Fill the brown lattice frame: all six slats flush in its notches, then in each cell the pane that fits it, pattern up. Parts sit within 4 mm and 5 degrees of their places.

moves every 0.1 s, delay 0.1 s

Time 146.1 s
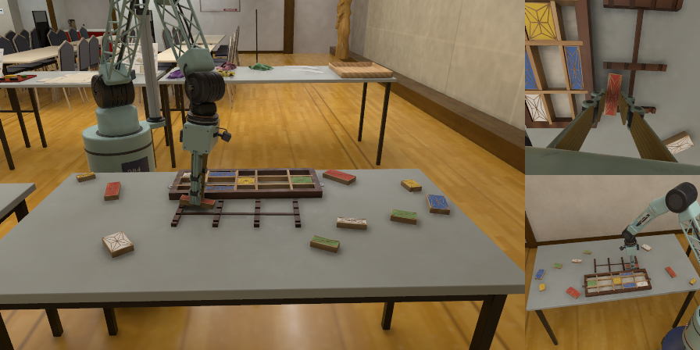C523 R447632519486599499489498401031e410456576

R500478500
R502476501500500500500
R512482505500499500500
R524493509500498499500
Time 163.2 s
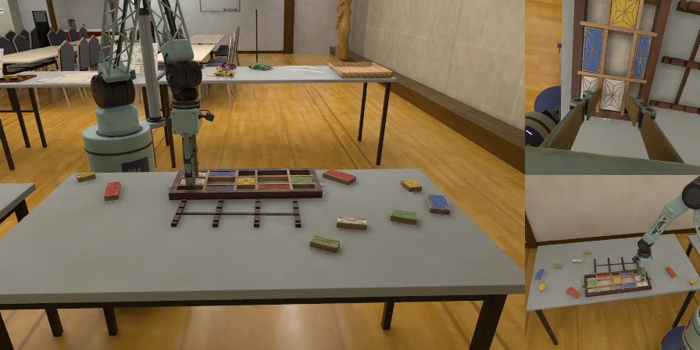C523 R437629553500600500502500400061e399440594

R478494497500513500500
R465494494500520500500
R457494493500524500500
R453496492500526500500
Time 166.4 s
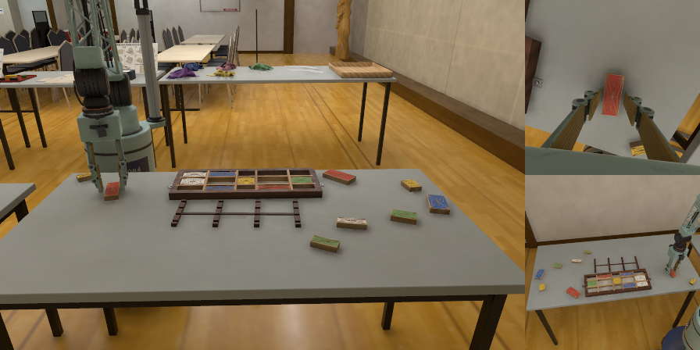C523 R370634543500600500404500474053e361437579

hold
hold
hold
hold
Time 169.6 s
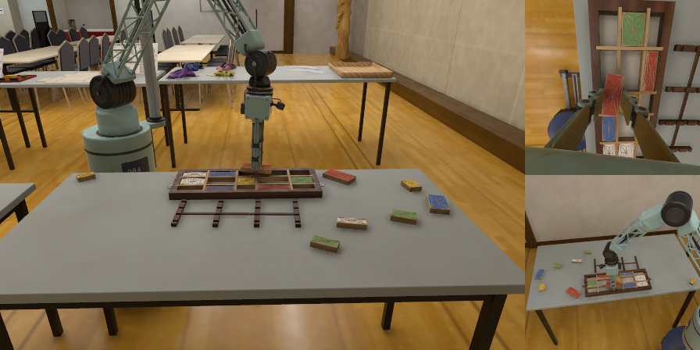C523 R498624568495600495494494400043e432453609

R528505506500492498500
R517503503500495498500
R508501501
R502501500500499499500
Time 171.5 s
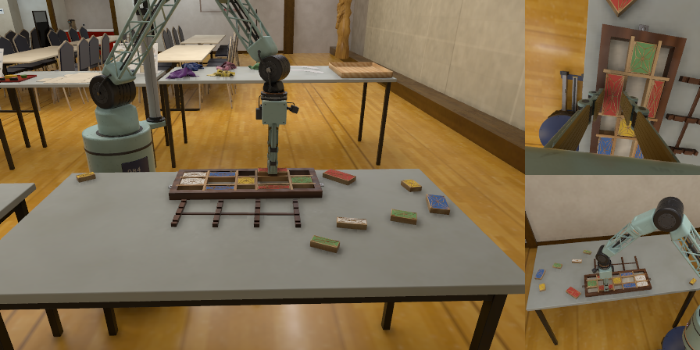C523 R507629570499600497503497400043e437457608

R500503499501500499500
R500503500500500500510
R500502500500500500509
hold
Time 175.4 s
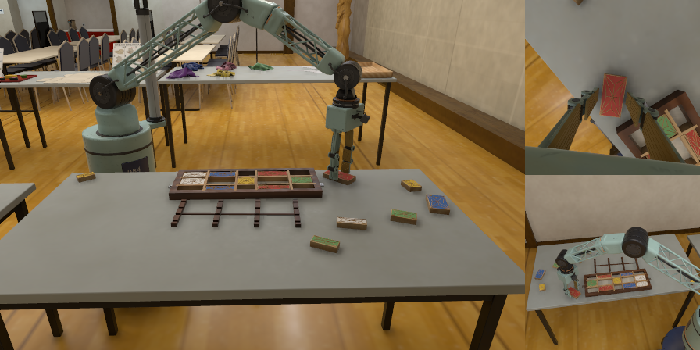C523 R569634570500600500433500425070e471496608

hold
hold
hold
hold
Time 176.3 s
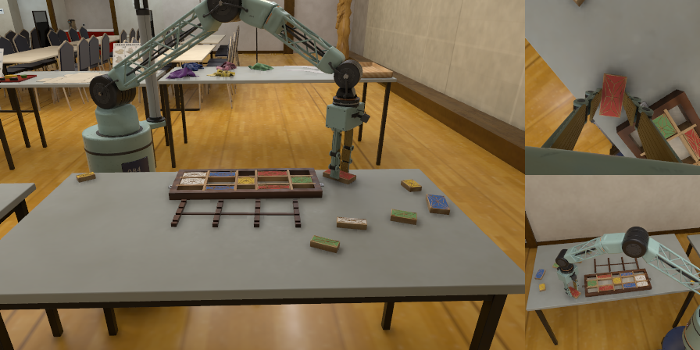C523 R569631570500600500433500425055e470494608

R498478499
R488482497500496501500
R476489494500491500500
R463495491500487500500
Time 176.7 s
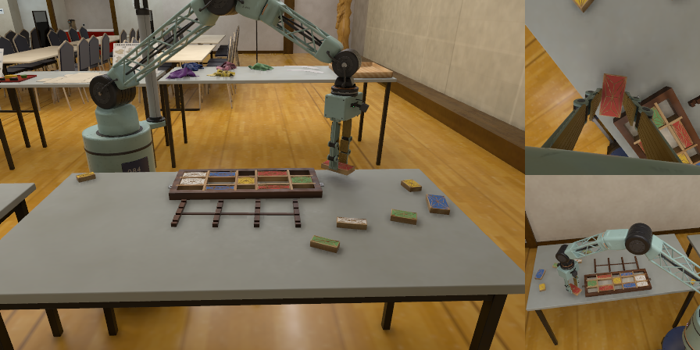C523 R566624570500600499437499423055e467490608

R453496488501484501500
R449498488501483501500
R449500487501483502500
R449500488501482502500
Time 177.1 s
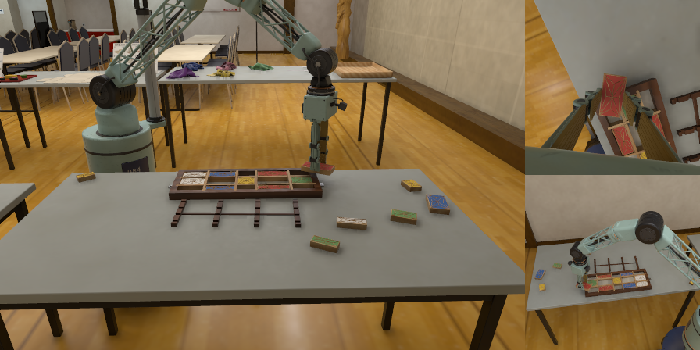C523 R545623564502600500457501410055e455476606

R449501487501482501500
R450501487501482500500
R451502488502483501500
R455503489502485501500
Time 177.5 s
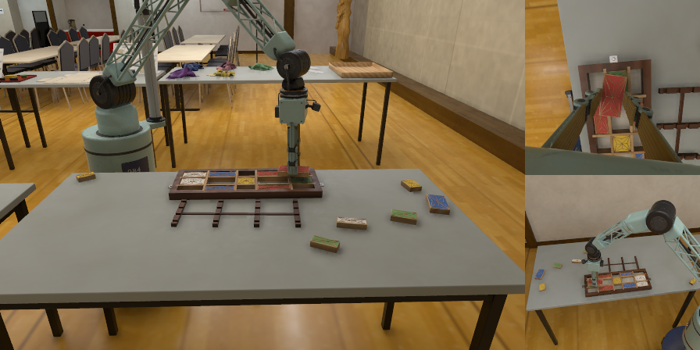C523 R521624558503600502487502401055e439463601

R462505491502487501500
R474505494501491501500
R485504496500495501500
R494502498500497502500
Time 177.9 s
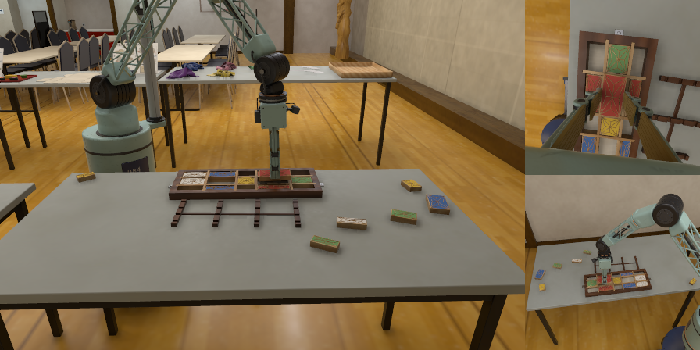C523 R508626555504600504502504400055e433459597

R498501499
hold
hold
hold
hold
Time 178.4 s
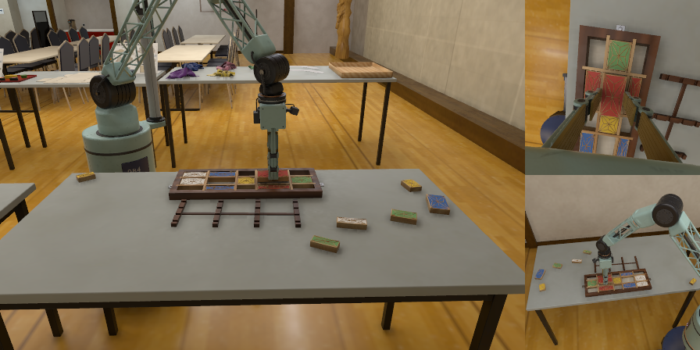C523 R508626555502600504503504400055e434460597

hold
R501501500
R502503500
R502505500
R500504499
R498502498
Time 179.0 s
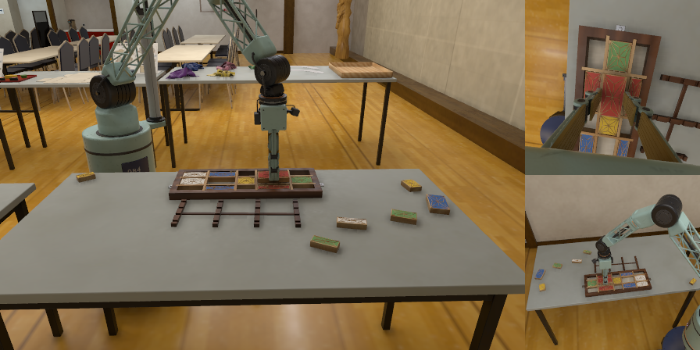C523 R508628555502600504503504400055e435461597

R498502498499500500500
R500504500498500501500
R502505501497500501500
R502505502496500502500
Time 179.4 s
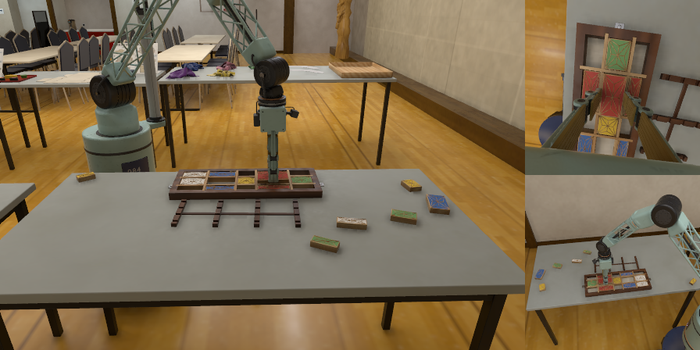C523 R508629555501600503502503400055e436461597

R501504501
R500503500499500501510
R499501500500500500509
hold
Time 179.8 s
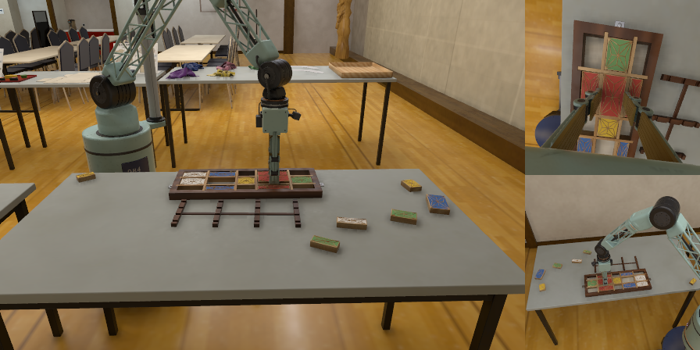C523 R508631555499600500502500400059e437462598

R500500500
hold
hold
hold
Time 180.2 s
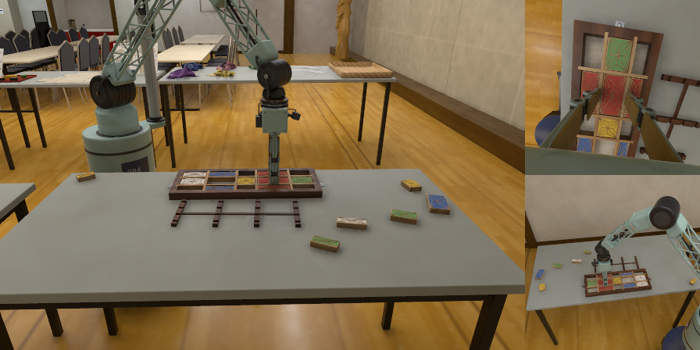C523 R508631555500600499503499400064e437462598

R500497500
R500495500
R500493500
R500493500
R500495500
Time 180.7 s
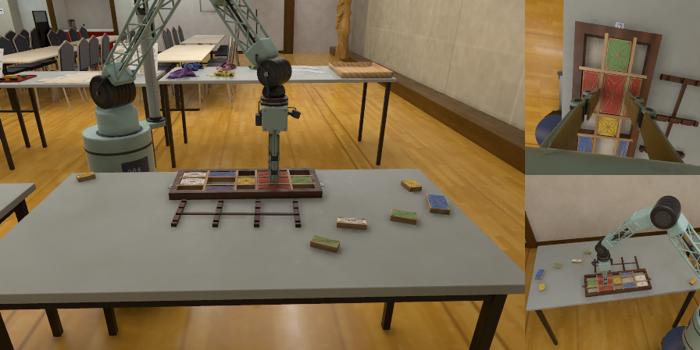C523 R508628555500600499503500400064e436461599

hold
hold
hold
B500501500
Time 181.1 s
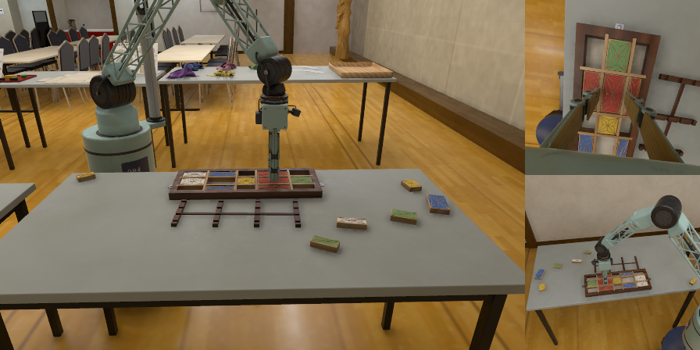C523 R508628555500600500503500400064e436461599

B504505500
B512512500
B521521500
B529530500
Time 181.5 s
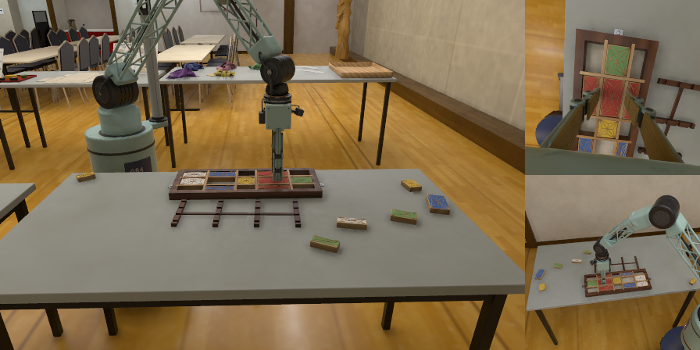C523 R515627555500600499503499400064e442460599

B535537500
B540541500
B543545499
B544546499
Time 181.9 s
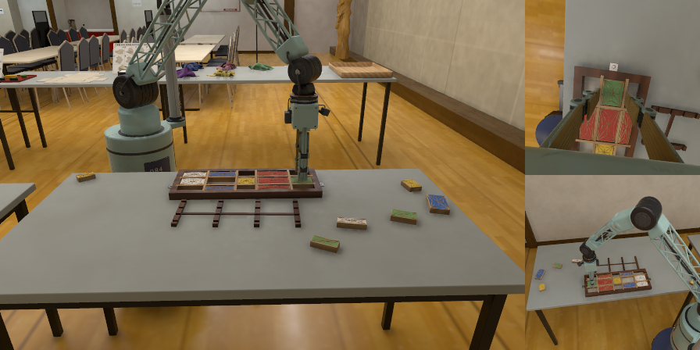C523 R536628555500600499502499400064e460460599

B545546500
B542544500
B538540500
B533534500
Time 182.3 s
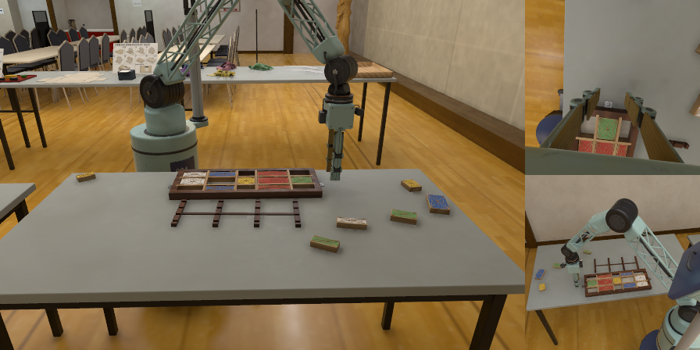C523 R566628556500600499502499400064e494461600

B526527499
B519520499
B510511500
hold
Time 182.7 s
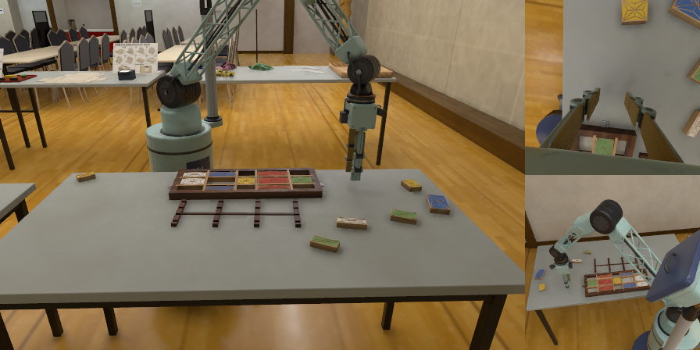C523 R578628556499600499502500400064e505461600

hold
hold
hold
hold
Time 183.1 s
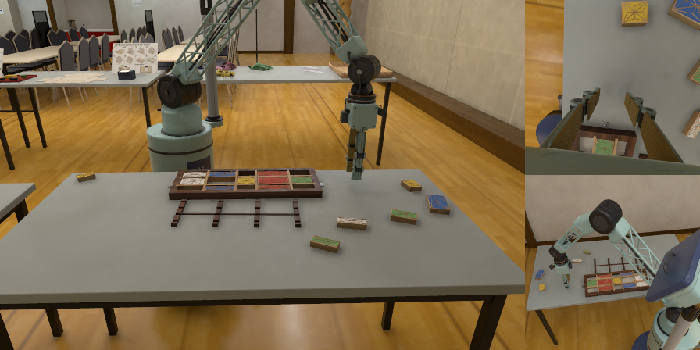C523 R578628556500600499502500400064e506461600

R505497489500502500494
R510495476500505500500
R515495462501507500500
R519497455500509500500
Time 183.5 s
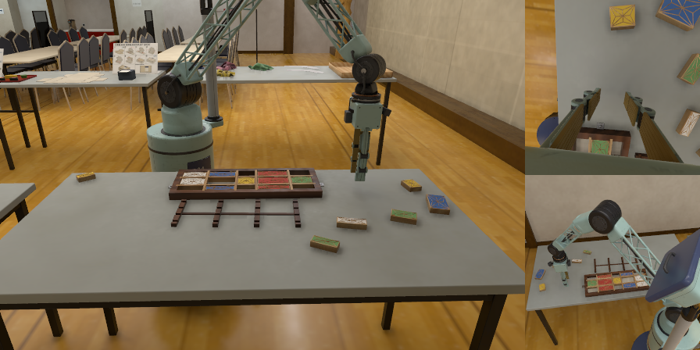C523 R581626549500600500497500400058e507462598

R521499451500509500500
R521500451500509499500
R521501451499509499500
R522501451498510499500
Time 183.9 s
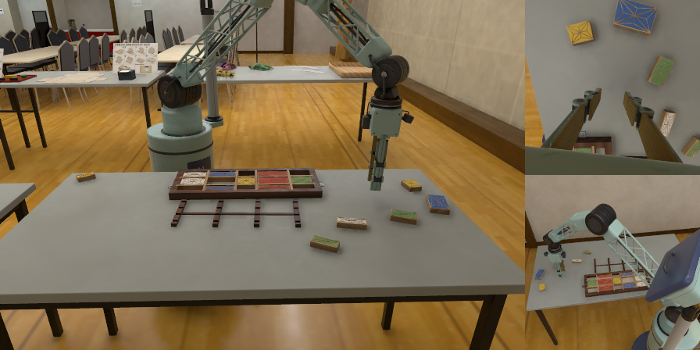C523 R591625526499600502482501402058e512477583

R522502451498510499500
R521504451498509498500
R519505456498508498500
R516506464498507499500
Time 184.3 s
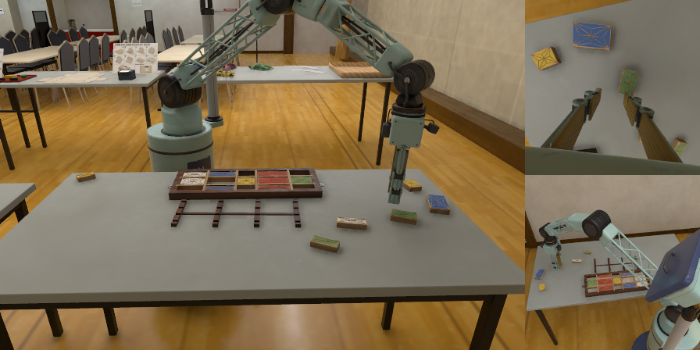C523 R600626505499600502469501405058e518493572

R511506474498505499500
R507505484498503499500
R504502493
hold
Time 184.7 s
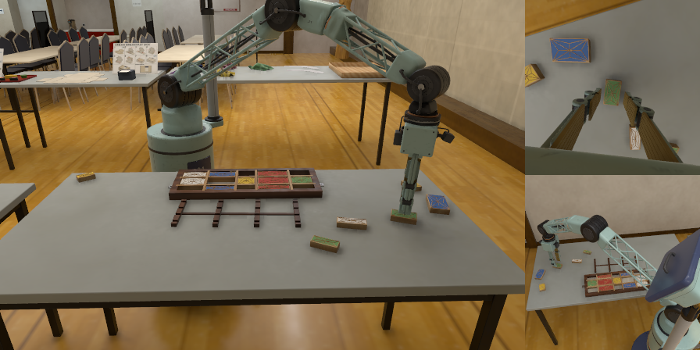C523 R604628497499600501464501407058e520501567

hold
hold
R500506501
R500511502500498499500
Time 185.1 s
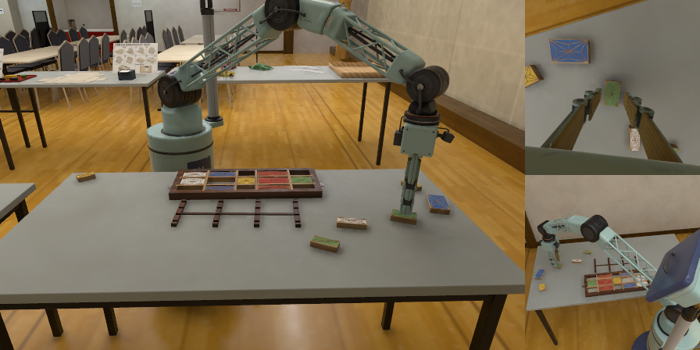C523 R604628497500600500464500407058e520500567

R501513502
R500510501
R500508500
R500506500
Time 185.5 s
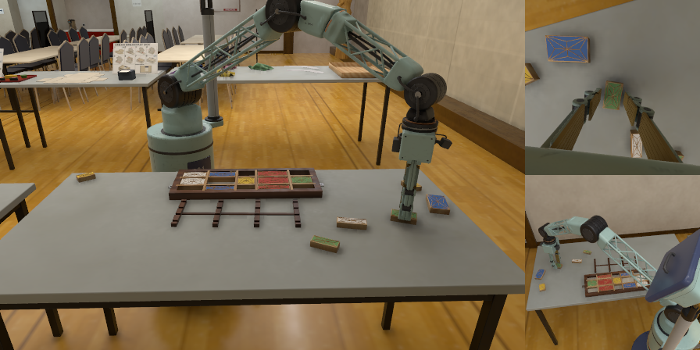C523 R604633498500600500466500406058e520501567

hold
R500501500
R500500500500500500475
R500500500
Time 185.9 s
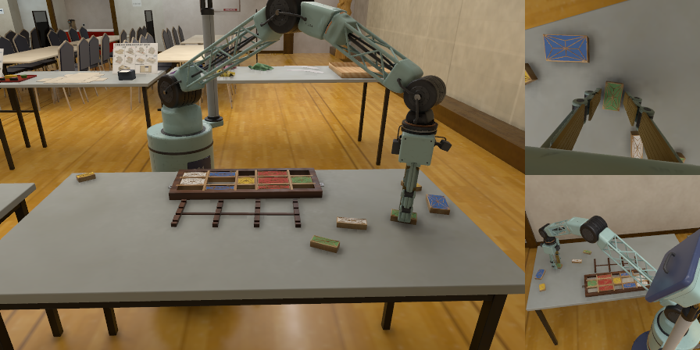C523 R604634498500600500466500406058e521502567

hold
hold
hold
hold
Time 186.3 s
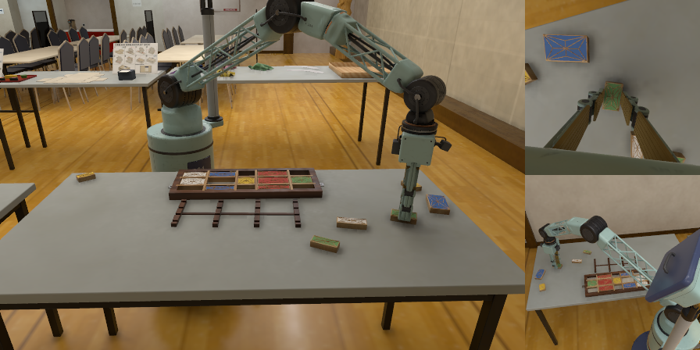C523 R604634498500600500465500406043e521502567

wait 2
R500493500
R500486500
R500478500
R499476501
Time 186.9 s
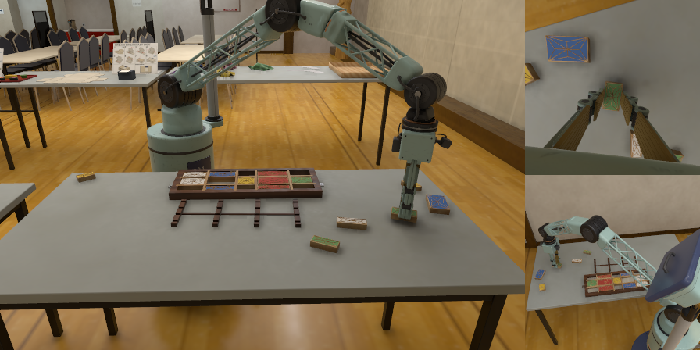C523 R604630498501600500465500406043e519499568

R491481509500499501500
R482491519500497501500
R472496529500496500500
R465496536500495500500
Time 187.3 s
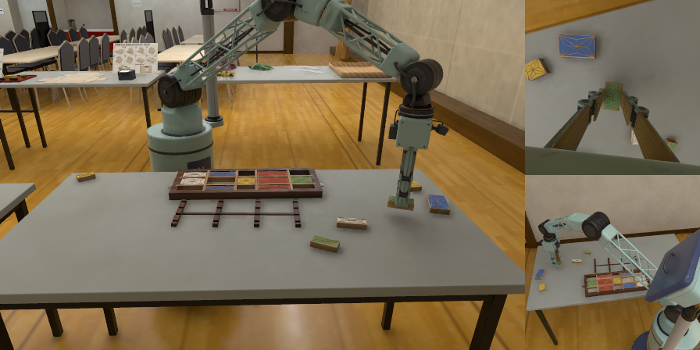C523 R599624503501600499468500405043e514487573

R462496539501494501500
R461498540502494502500
R461500539502494502500
R462500539502495502500
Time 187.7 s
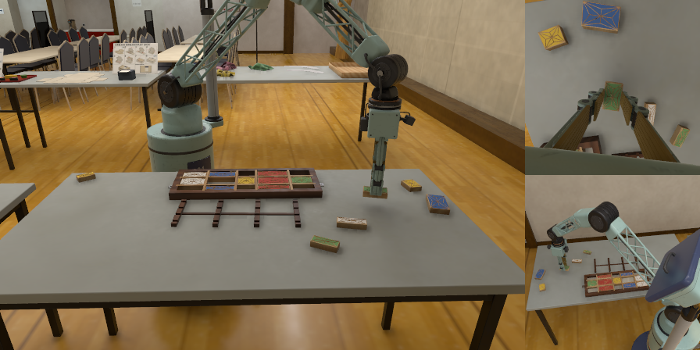C523 R584623518502600498476499403043e506472581

R462500539502495502500
R462500539501494502500
R462500539501494502500
R463500539500494501500
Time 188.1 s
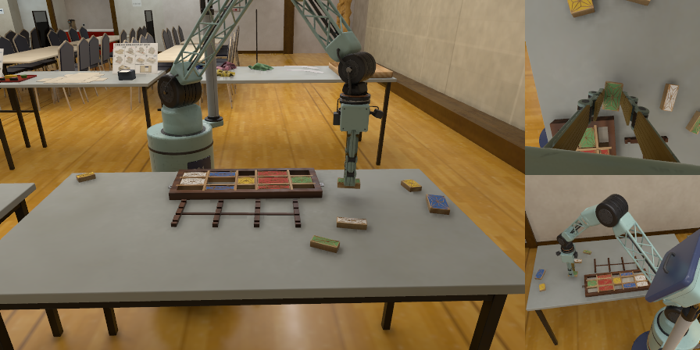C523 R565623538502600497485498401043e494455593

R463501538500494501500
R462501538500494501500
R462503538500495501500
R463503538500495501500
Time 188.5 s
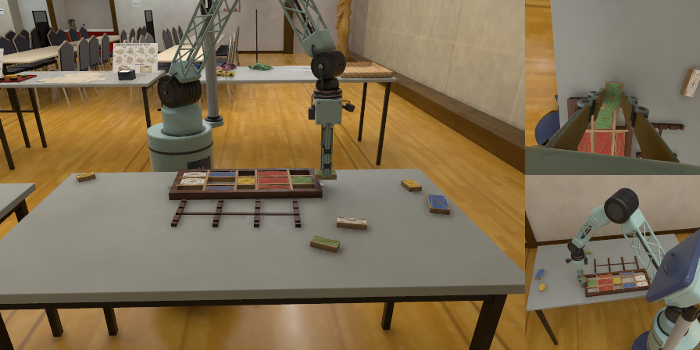C523 R548624555504600495494495400043e485445603

R467504534500495501500
R472505529500496501500
R481504520501497501500
R489503512
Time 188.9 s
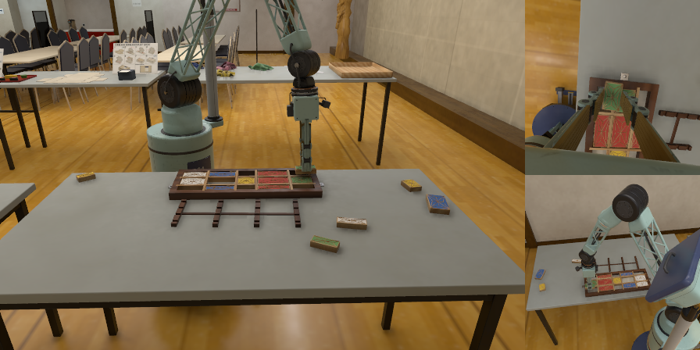C523 R535625569505600493501493400043e480440610

R495502505502499501500
hold
hold
hold
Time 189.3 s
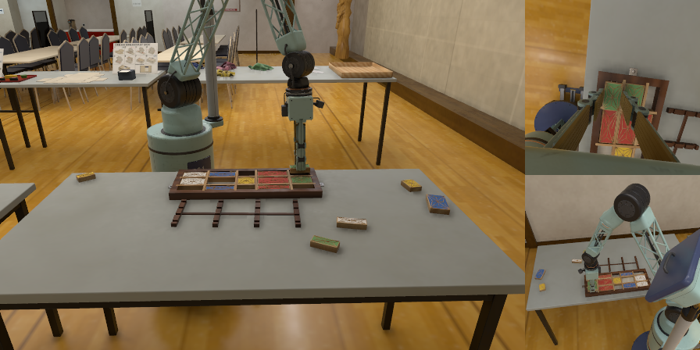C523 R533626571505600495502495400043e480440610

hold
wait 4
R500501499
R500503499
R501505499
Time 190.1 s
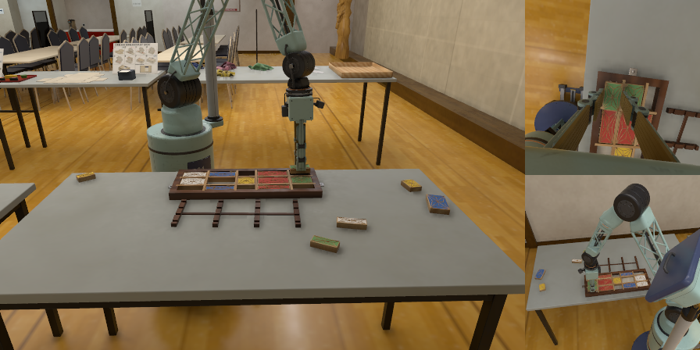C523 R533627571505600495502495400043e480440609

R500504500499500500500
R498502501
R498502501501500501500
R500504500503500502500
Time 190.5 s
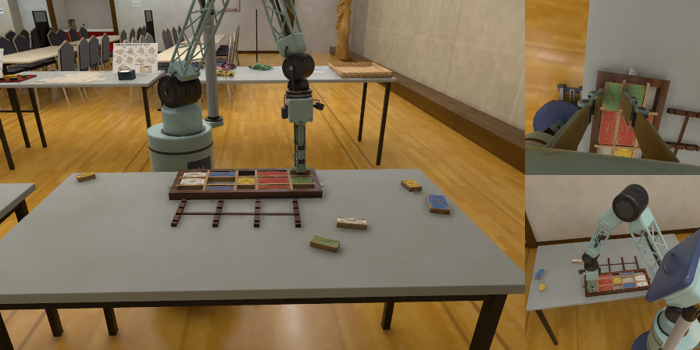C523 R532628571504600495502494400043e481441609

R502506499504500503500
R502505498503500503500
R501504499502500502500
R501503499
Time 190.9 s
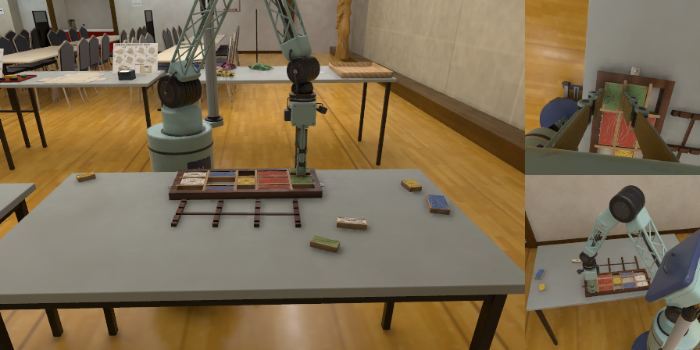C523 R533630570500600500502500400043e484444606

R500502500500500500510
R499501500500500500509
hold
hold
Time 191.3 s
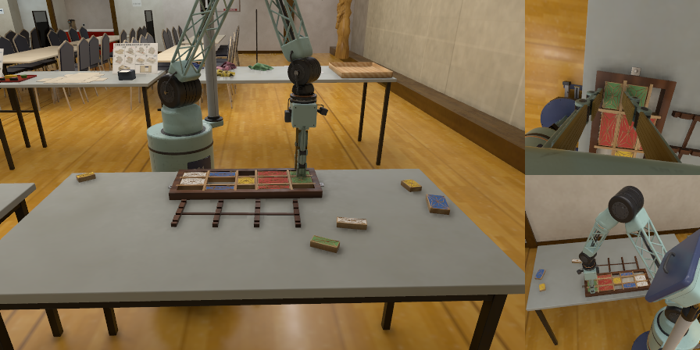C523 R533631570500600500502500400052e485444605

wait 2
R501496500
R502492500500501500506
R510491498500505500500
R522494495500509500500
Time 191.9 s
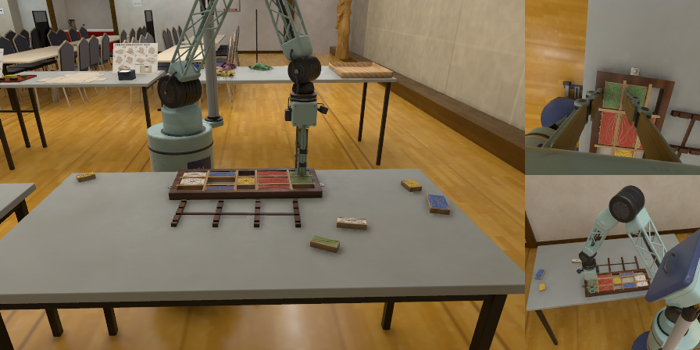C523 R534628570500600500501500400058e484443606

R534496493500513500500
R542496491500517500500
R546496491500519499500
R547498491500519499500
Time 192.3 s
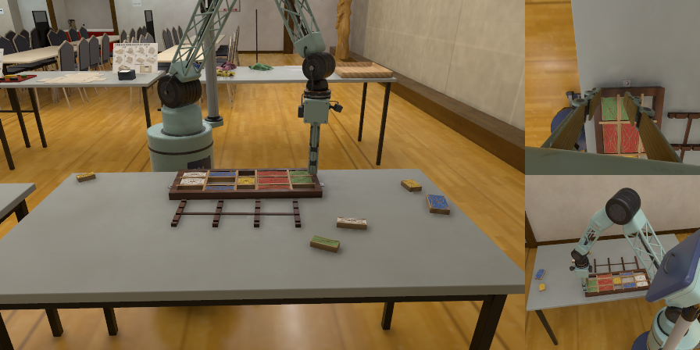C523 R547626567499600500482500402058e489446606

R546499491500519499500
R546500490500519499500
R545500490499519498500
R546500490499519498500
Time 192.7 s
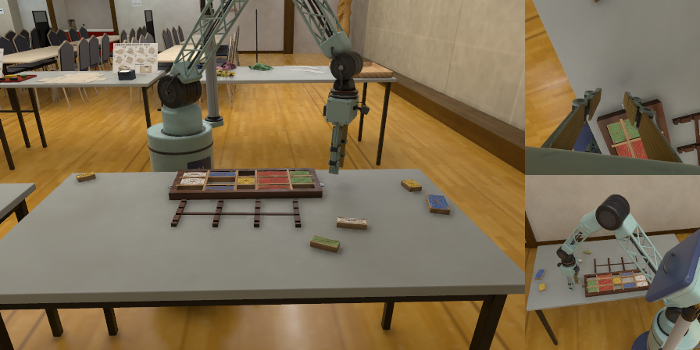C523 R569625563498600500451499413058e502456604

R546500491499518498500
R546500490499518498500
R545500491499519498500
R546501491499519498500
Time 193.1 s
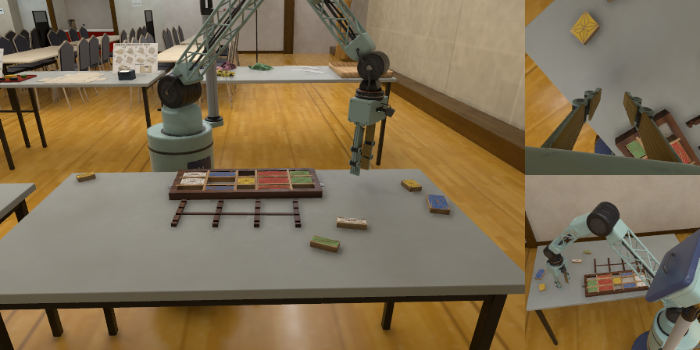C523 R589625559498600500428499430058e513466602

R546501491499518498500
R546502490499518498500
R546503490499519498500
R545504490499519497500
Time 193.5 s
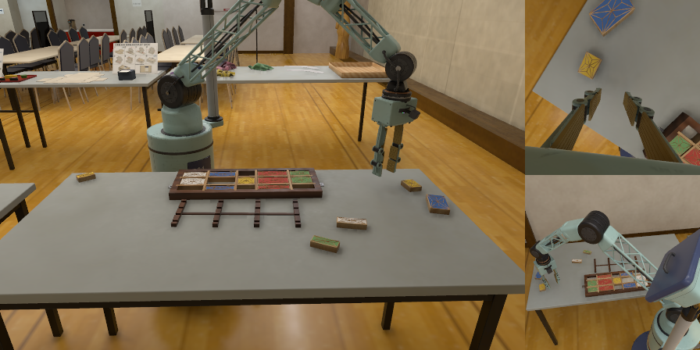C523 R610625555498600500411498454058e525479600

R540505491499516497500
R534505493499513498500
R525505495499510498500
R515504497499506498500
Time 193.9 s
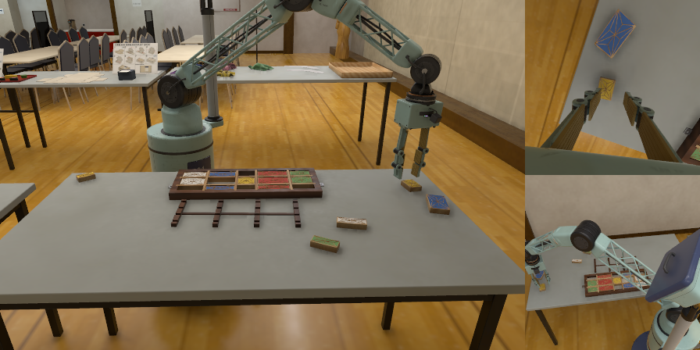C523 R625627552498600500403498474058e532489598

R506501498
R502500499500500498500
hold
R499500500500500499500
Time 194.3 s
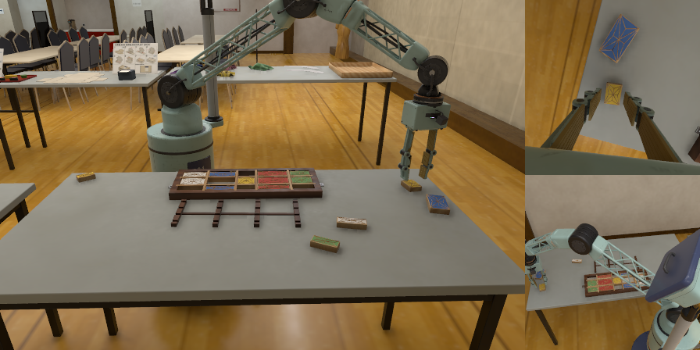C523 R629628551499600500402499480058e534492598

R499500500
R499504500
R499510500
R500512501
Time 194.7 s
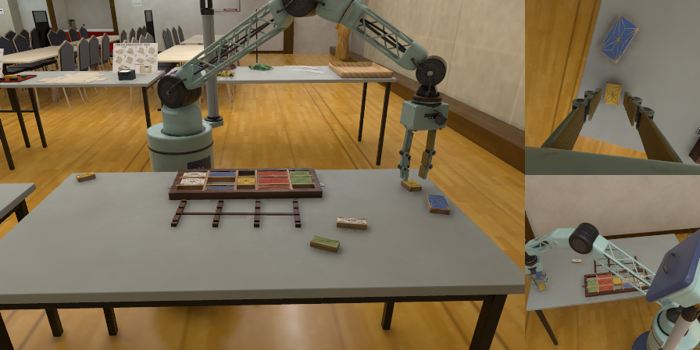C523 R628629551500600500402500480058e534492598

R500511500
R500508500
R500506500
hold
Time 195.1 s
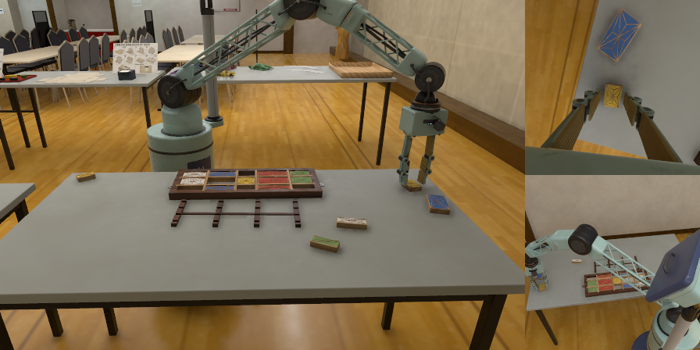C523 R628633551500600500402500480058e535493597

R500501500
R500500500500500500475
hold
hold
hold
